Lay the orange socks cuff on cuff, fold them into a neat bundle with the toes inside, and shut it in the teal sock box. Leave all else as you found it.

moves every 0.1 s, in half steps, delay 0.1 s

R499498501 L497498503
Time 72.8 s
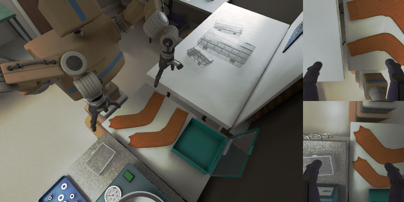C560 R450655320500600500563500578126t500426646i500574647e394577313 L517653379500600500437500422126t500575646i500426647e499581432

R499494501 L497494503
R497482503e511500488 L497482503e498488496
R497468503e515494481 L499468501e497472494
R499454501e515482481 L499454501e496460496
R499446501e515474490 L499446501e490454493
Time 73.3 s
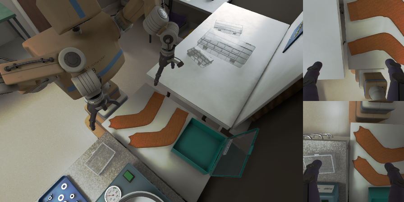C560 R450650320500600500563500578126t500426646i500574647e395577311 L517649379500600500437500422126t500575646i500426647e498577432

R497440503e511466497 L497440503e487452493
R497448503e508464500 L497446503e491456495
R499454501e506460503 L497454503e497460494
R500456503e506460503 L499458501e497460494
R500454503e504458504 L499454501e496458493
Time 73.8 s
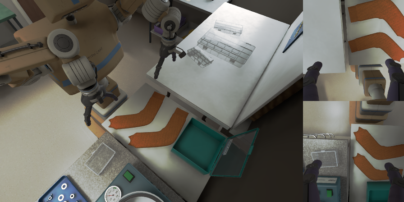C560 R450637320500600500563500578126t500426646i500574647e397567310 L517636379500600500437500422126t500575646i500426647e496565432

R497454503e503458503 L497452503e496458496
R497454503e503456503 L497454503e497458494
R497454503e503456503 L497456503e497458494
R499454501e503458503 L500456503e497460494
R499458501e504460501 L500460503e498460496
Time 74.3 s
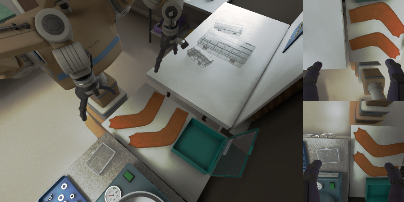C560 R450625320500600500563500578126t500426646i500574647e397556311 L517624379500600500437500422126t500575646i500426647e495553432

R499472501e506468494 L499470501e506466497
R499486501 Le506482497
hold
hold
hold
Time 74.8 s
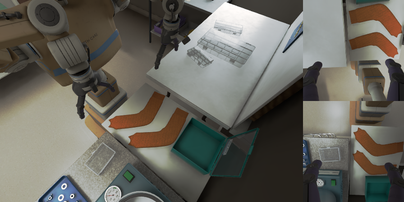C560 R450621320500600500563500578126t500426646i500574647e397549310 L517620378500600500437500422126t500575646i500426647e496546432

hold
R513534501496502496500t500504500i500496500e510512496 L511536491493498490500t500496500i500505500
R530574498491504492500t500512500i500488500 L525576477487496479500t500488500i500512500
R538594498490504487500 L532596467484494476500t500488500i500512500
R540592496490504487500t500510500i500489500 L532594464481494476500t500490500i500511500
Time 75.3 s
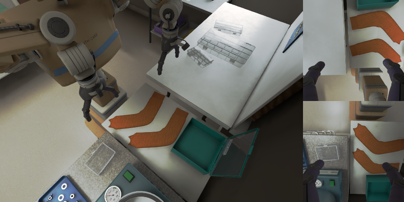C560 R454631319503600496564501577116t500433647i500566647e399552309 L521630375509599495439501421116t500567646i500434647e500549433

R537590496490506487500t500507500i500490500 L529594467481494476500t500493500i500511500
R535590498488506486500t500506500i500489500 L529594470482494475500t500495500i500511500
R535592498488504486500t500505500i500489500 L530596468481494474500t500495500i500511500
R537592496490504487500t500506500i500489500 L530596468481494474500t500494500i500511500
R538592495490504487500t500507500i500489500e544558506 L530594468482494475500t500493500i500511500e522580466
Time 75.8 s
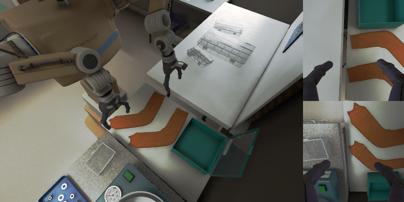C560 R465655318513598487568501574089t500444646i500550647e410566305 L530655365530594481443501418089t500556646i500450647e509563429

R538592495488504486500t500508500i500489500e543560510 L532594467482496475500t500492500i500511500e525598466
R538594495488504486500t500508500i500489500e543566513 L532598467481496474500t500492500i500512500e519606466
R537592496488506486500t500508500i500489500e541570515 L532598467481494474500t500492500i500511500e508612469
R537592496488506486500t500508500i500495500e539574520 L529596467481494474500t500492500i500505500e501616473
R534588496490504487500t500507500i500495500e534574522 L528592471482494475500t500492500i500504500e495616479
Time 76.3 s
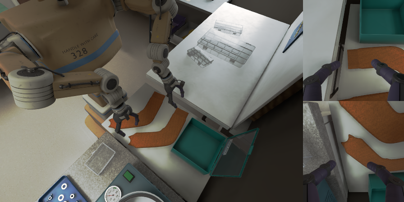C560 R475680316522595477571501570062t500456647i500535647e421581308 L539680356550581470448500414061t500544646i500466647e513586420

R521554498494502492500t500511500 L518556484490498482500t500489500
Rt500506499i500487498 L506518494t500494499i500512498
R500498500i500499499 Lt500496500i500501500
Rt500503500i500501500 Lt500492498i500510497
Lt500498500i500495500
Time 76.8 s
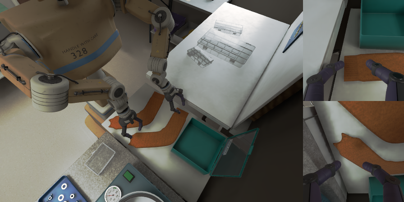C560 R480690315526593473572500569045t500466646i500527646e425591311 L543690353558574466449500414044t500533646i500473646e512601417

hold
hold
R496496502 L497496503i500497501
R496494502
L497494503
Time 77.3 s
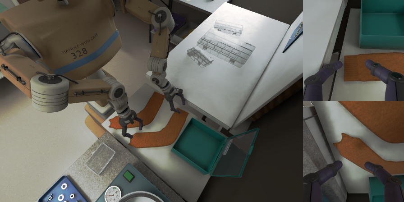C560 R479690315526593473572500569045t500469646i500531647e425591311 L543690353558574466449500414046t500531646i500469646e512601417

hold
hold
hold
R497510503t500506500i500495500 L499512501t500495500i500505500
R497524503 L499524501e499532501
R499532501t500506500i500495500 L499532501t500495500i500505500e502544507
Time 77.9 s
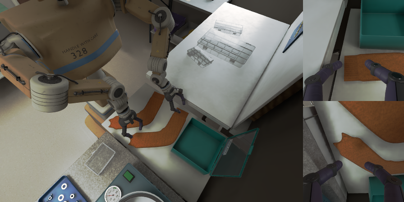C560 R479690315526593473572500569044t500470646i500530647e425592311 L543691353558574466449500414045t500531646i500470647e512601417

R500532500t500501500i500498500 L499530504t500496500i500505500e499538504
R499532501t500508498i500489497 L499530504t500493498i500510497e493526496
R497530503t500501500i500499500 L499530501t500498500i500503500e490524493
R499528501t500508498i500490497 L499530501t500491498i500513496e491530497
R499528501t500497501i500502501e499538499 L499528501t500502501i500497501e493532502
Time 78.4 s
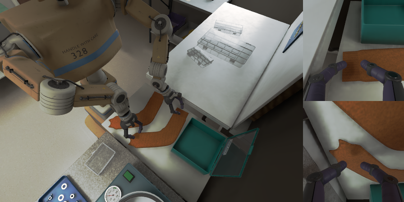C560 R480699315526593473572500569025t500479645i500521645e427599312 L543700353558574466449500414026t500522645i500480645e511610417

R499524501i500502501e497536497 L497522503t500502501i500497501e494530503
R497520500t500496501 L497518503e496528504
R497514500 L499514501e494518500
R497512503 L499512501
R499506501 L497504500
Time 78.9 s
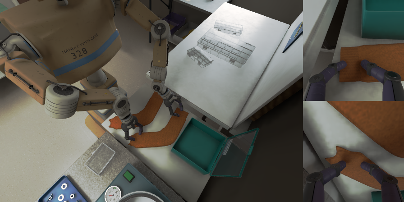C560 R480706315526593473572500569029t500477646i500522647e426605312 L543706353558574466450500414029t500523646i500478646e510616418

L496500502
hold
hold
R499500504t500505500i500496500 L497498500t500495500i500504500
R500500506 L497498497
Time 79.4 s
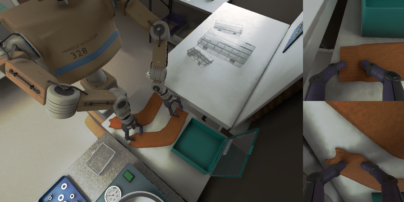C560 R480707315526593473572500569029t500477646i500522646e426606312 L543707353558574466449500414029t500523646i500478646e510617418

R502498504t500505500i500496500 L496498496t500495500i500504500
R502498504t500505500i500496500 L496498496t500495500i500504500
R503500506t500505500i500496500 L494498497t500495500i500504500
R502500507t500505500i500496500 L496498499t500495500i500504500
R502498507t500505500i500496500 L497498497t500495500i500504500
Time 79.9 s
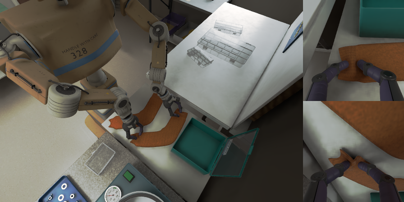C560 R481707316526593473572500569014t500485646i500516646e427606313 L542707351558574466449500414015t500515646i500483646e509617417

R502498507t500504500i500496500 L496498496t500495500i500504500
R503500506t500504500i500496500 L496498496t500495500i500504500
R503498506t500504500i500496500 L496498496t500495500i500504500
R503498506t500504500 L496498496t500495500i500504500
R503500506t500505500i500496500 L494498497t500495500i500504500
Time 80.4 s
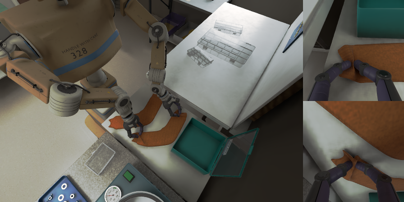C560 R482707317526593473572500569004t500490646i500511646e428606315 L541707350558574466449500414003t500508646i500488646e508617416

Rt500505500i500501500 Lt500495500i500499500
Rt500505500 Lt500494500
Rt500506497i500491497 Lt500489495i500517493
Rt500516491i500474488 Lt500480488i500532483
Rt500524484i500462476 Lt500474481i500543472
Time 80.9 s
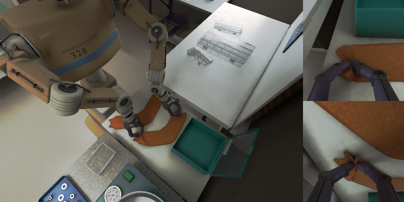C560 R482707318526593473572500569001t500494646i500511646e428607315 L541707350558574466449500414000t500503647i500487647e507618415

Rt500527482i500460473
hold
Li500541473
R497486503 L499486501
R497462503 L499462501
R496440502 L497440503499498501500
R489432503 L490430507500498503500
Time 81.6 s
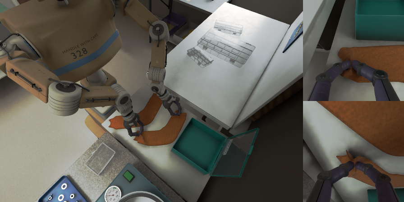C560 R482702318526593473572500569000t500494646i500510646e428604314 L541703350558574466449500414000t500503646i500488646e508615416

R479432505501500501500 L479430510502498504500
R468432508503498506500 L466430515504498507500
R459432514504498507500e483446483 L457430522506498508500
R454434514507498507500e478444482 L451432525507498510500
R451432514507498507500e473446479 L447430527506498511500
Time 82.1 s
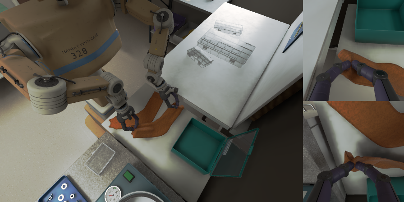C560 R476685320524594476571500570000t500494646i500510646e424592309 L534685353554578469450499413000t500503646i500488646e513603418

R449432515506498508500 L447430527507496513500e497446494
R459444514504500507500 L457444522507496510500e490446493
R476470508 L476468513e491468492
Le494488494
R500498500501500501500 L499498501
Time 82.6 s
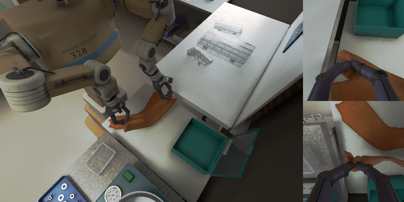C560 R466673323520596480570500571000t500494646i500510646e418580306 L524673358549583473452500412000t500503646i500488646e513591418

hold
hold
hold
hold
R497498506 L496498502
hold
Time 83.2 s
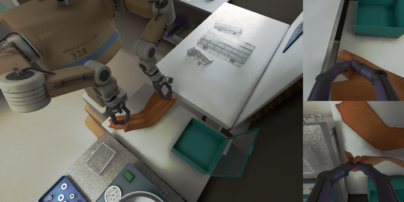C560 R466673322520596480570500571000t500494646i500510646e418581305 L524673358549583473452500412000t500503646i500488646e512591418

hold
hold
hold
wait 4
R488518516503498503500 L489518517503500506500e503502503
R478540529506498506500 L478540532506498511500e504508504
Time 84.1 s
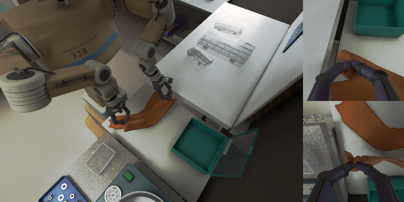C560 R466673323520596480570500571000t500494646i500510646e418581306 L524673358549583473452500412000t500503646i500488646e512591418

R472550535507498507500 L474550539507498515500e509516508
R471550536507498510500 L474550539507498515500e511526508
R470552537507496510500 L473550540507498515500
R471550536509496508500 L474548539507496515500
R471552536509498508500 L474550539507496515500
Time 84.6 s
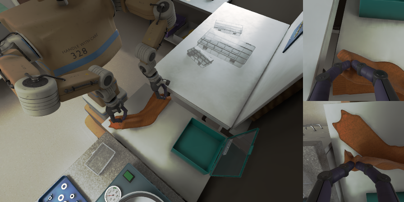C560 R460686331513598486569501573000t500494646i500510646e421589306 L518686367539590479454500411000t500503646i500488646e514595420

R472550535509498508500 L475550537507498513500
R474546533507498507500 L475546534506498511500
R477540530504498504500 L477540530504498510500
R481534526503498503500 L479532524504500507500
R485526522 L483526520
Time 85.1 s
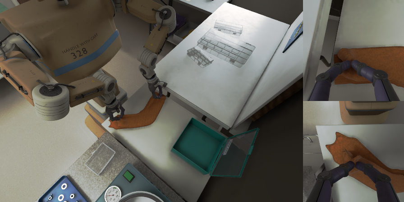C560 R453699340507600493567500574000t500494646i500510646e424600308 L512699376529595485456500410000t500503646i500488646e516603423

R486524520 L483524517
R488522519 L486522514
R493512513 L490512510
hold
hold
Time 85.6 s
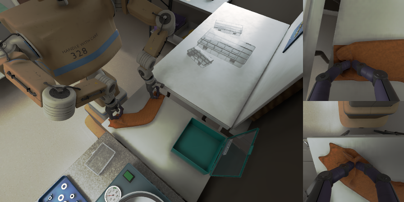C560 R451705344506600494567500574000t500494646i500510646e425605310 L508705380528595486456500410000t500503646i500488646e516608423

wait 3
R499498499 L499496499
hold
hold
L499498501
hold
Rt500526483i500461474 Lt500474482
R499494501t500515490i500473484 L499494501t500485489i500529483
R499490501t500494498i500497497 L499492501t500508498i500504496
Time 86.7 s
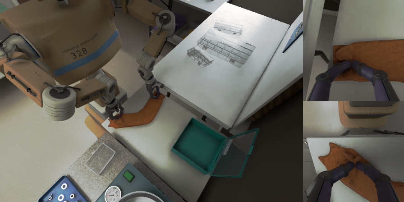C560 R451705344506600494567500574000t500494646i500510646e425605310 L508705380528595486456500410000t500503646i500488646e516608423

R497490500t500478500i500516500 L499490501t500523500i500485500
R497488500t500477501i500521501 L499484501500498500500t500526501i500480501
R499470501t500479501i500523502 L499460501500498503500t500521501i500479502
R499450501t500492500i500511501 L499436501502496504500t500508500i500490501
R497440500t500499500i500503500e496454493 L499422501502496507500t500501500e509438508
